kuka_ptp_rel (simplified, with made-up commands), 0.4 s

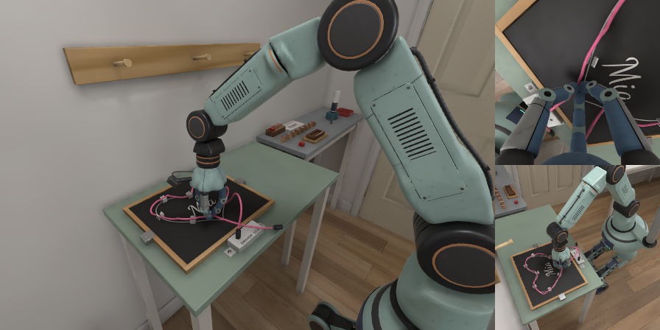R joints -13 21 99 5 52 66, 450 134 822, -8 11 -99, 53 -83 -13, 0, tips 0 -6 147, 8 6 148, -4 6 146. Torso joints 129. Base. Camera 50 448 1271, 56 -66 -50, -75 -66 3

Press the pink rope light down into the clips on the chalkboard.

PTP_REL {A1 0.31, A2 0.13, A3 0.07, A4 0.05, A5 -0.14, A6 -0.77}
GRIP(36.4)
